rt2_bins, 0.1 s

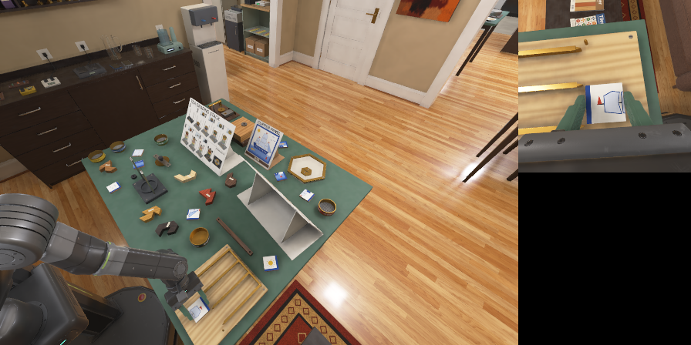R 416 389 854, 53 -7 -85, -13 -99 0, 57. Base. Camera 692 405 1728, -43 52 -73, 77 63 -1

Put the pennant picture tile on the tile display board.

0 128 128 128 128 128 128 88 128 128 128
